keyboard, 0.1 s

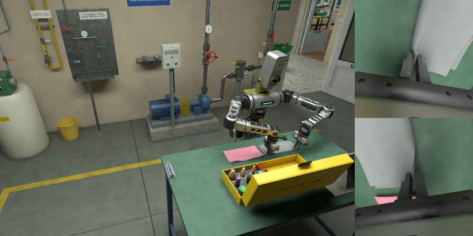R 636 1019 1288, 7 99 15, 27 12 -95, 9. L 847 1019 1343, -13 99 9, -27 -12 95, 10. Base. Camera 1037, -1 49 87, 100 2 0

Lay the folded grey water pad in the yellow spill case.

R> x1 L> x3
